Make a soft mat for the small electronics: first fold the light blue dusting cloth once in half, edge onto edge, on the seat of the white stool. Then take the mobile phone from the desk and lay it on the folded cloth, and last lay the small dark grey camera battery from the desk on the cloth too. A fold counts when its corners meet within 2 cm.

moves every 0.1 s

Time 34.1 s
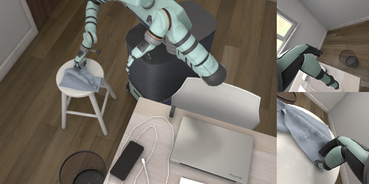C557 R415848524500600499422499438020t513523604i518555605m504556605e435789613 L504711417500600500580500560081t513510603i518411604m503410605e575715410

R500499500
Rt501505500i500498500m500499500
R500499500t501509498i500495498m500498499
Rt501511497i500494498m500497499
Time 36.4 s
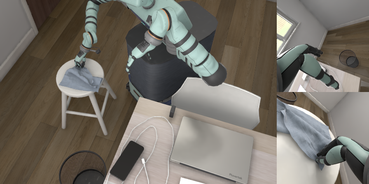C557 R415848524499600499422499438000t513532605i518543606m504542606e435789613 L504711417500600500580500560081t513510603i518411604m503410605e575715410

Rt500507498m500498499
Rt501514495i499490496m500495497
Rt502520492i498488495m501493496
Rt502520492
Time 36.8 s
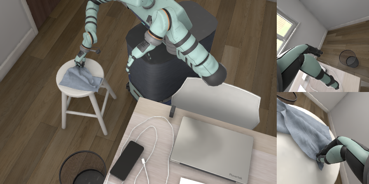C557 R415848524500600500422499438000t512534605i519540605m503541606e435789613 L504711417500600500580500560081t513510603i518411604m503410605e575715410

hold
hold
hold
R502495498
R503491496500500499500
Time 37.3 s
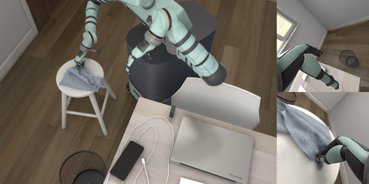C557 R415847524500600500422500438000t513534605i519538604m505541606e435790612 L504711417500600500580500560081t513510603i518411604m503410605e575715410

R503488495
R504487496
R503491498
hold
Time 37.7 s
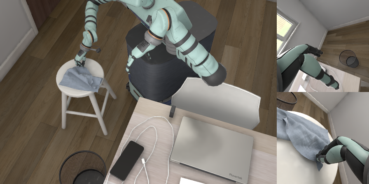C557 R417843522500600500422500438000t513534605i519538604m505541606e434790611 L504711417500600500580500560081t513510603i518411604m503410605e575715410

hold
hold
hold
R499493498503498498500
R496487495505495497500
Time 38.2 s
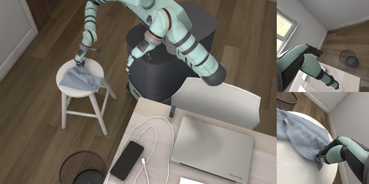C557 R416842521501600502422502437000t513534605i519538604m505541606e433789610 L504711417500600500580500560081t513510603i518411604m503410605e575715410

R494481491507491496500
R494476488508489495500
R494472484509488494500
R493472480510488493500
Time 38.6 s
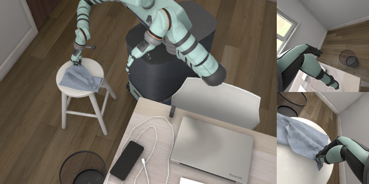C557 R414832516507599514434515427000t513534605i519538604m505541606e423783602 L504711417500600500580500560081t513510603i518411604m503410605e575715410

R490478478511487493500m499493496
R488486478510487493500
R485495478510487493500
R481502479510487494500
